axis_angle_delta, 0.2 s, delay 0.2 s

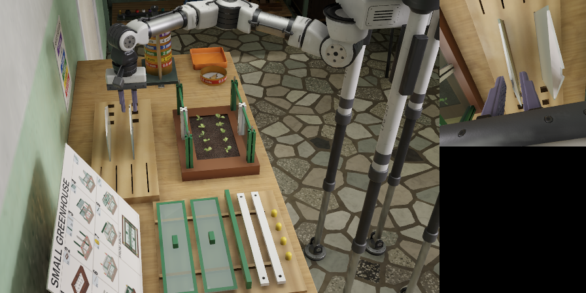R 869 -13 157, 1 0 -100, 100 -2 1, 22. Base. Camera 830 1316 1013, -14 -78 -61, -99 17 1

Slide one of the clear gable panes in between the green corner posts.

position: 0.0 0.2 -2.3; rotation: 0.90 -0.13 0.41 0.1; gripper: 0.0
base: 0.0 0.0 0.0
